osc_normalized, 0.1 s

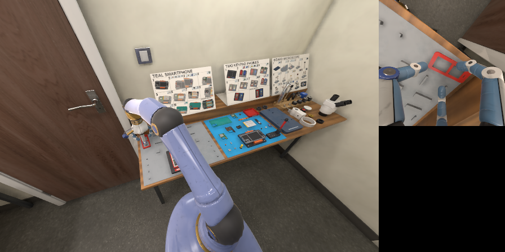R 589 222 47, -1 -2 -100, 99 11 -1, 64, tips 0 -40 141, 34 20 142, -35 20 142. Base. Camera 18 125 648, 68 -23 -69, -32 -95 0

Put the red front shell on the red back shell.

[0.000, 0.000, 0.000, 0.000, 0.000, 0.000, 0.10, 0.000, 0.000, 0.000, 0.000, 0.000, 0.000, 0.000, 0.000, 0.000, 0.000, 0.000, 0.000]
